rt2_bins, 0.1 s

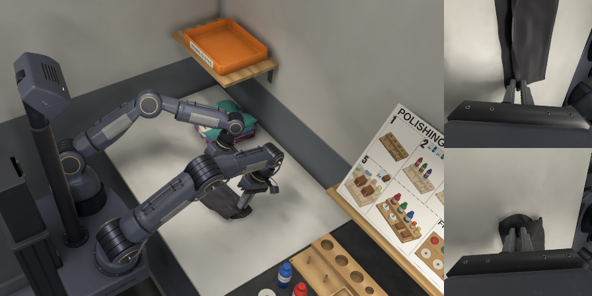R 518 -220 29, -46 -1 -89, -89 -1 46, 11. L 504 -22 26, -47 0 -88, -88 0 47, 11. Base. Camera -160 -1043 1404, 40 57 -72, 83 -55 3

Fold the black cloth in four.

0 131 127 128 128 128 128 218 130 127 128 128 128 128 216 128 128 128
